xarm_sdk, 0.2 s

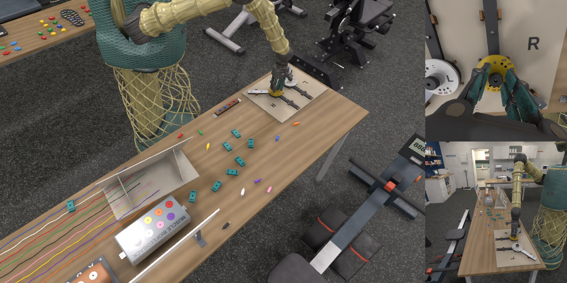R 753 17 61, 0 -1 -100, -79 -61 0, 33. Base. Camera 772 -1347 1232, -18 59 -79, 96 29 0
arm.set_servo_cartesian([752.5, 17.1, 60.8, 179.8, -0.3, -52.3])
arm.set_gripper_position(247)
base.move(0.0, 0.0, 0.0)

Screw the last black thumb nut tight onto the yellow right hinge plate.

arm.set_servo_cartesian([752.4, 18.4, 61.2, 179.8, 0.1, -25.0])
